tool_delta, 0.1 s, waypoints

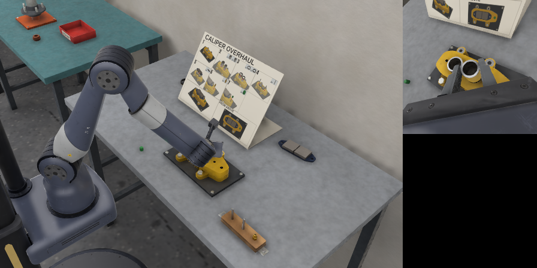R 22 937 1054, 11 60 79, 99 0 -14, 35. Base. Camera 1043, 0 64 76, 100 0 0

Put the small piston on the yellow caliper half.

R496500504500500500487 B500500500
